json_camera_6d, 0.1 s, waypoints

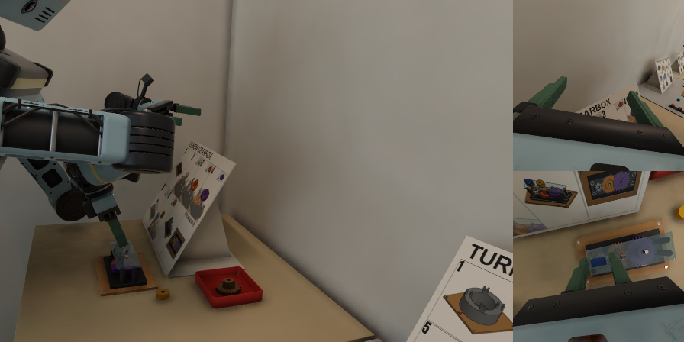R -320 158 987, 28 90 32, 41 19 -89, 38. L -189 -150 1145, 95 18 -25, -29 33 -90, 110. Base. Camera 428, 7 -98 -19
{"right": {"position": [-0.320, 0.158, 0.987], "rotation": [0.868, -0.384, 0.314, 0.408, 0.191, -0.893], "gripper": 0.038}, "left": {"position": [-0.189, -0.150, 1.145], "rotation": [0.077, -0.926, -0.369, -0.294, 0.332, -0.896], "gripper": 0.110}, "base": [0.000, 0.000, 0.000]}

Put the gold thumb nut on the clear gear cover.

{"right": {"position": [-0.319, 0.138, 0.983], "rotation": [0.867, -0.384, 0.316, 0.410, 0.192, -0.892], "gripper": 0.038}, "left": {"position": [-0.189, -0.150, 1.145], "rotation": [0.077, -0.926, -0.369, -0.294, 0.332, -0.896], "gripper": 0.110}, "base": [0.000, 0.000, 0.000]}
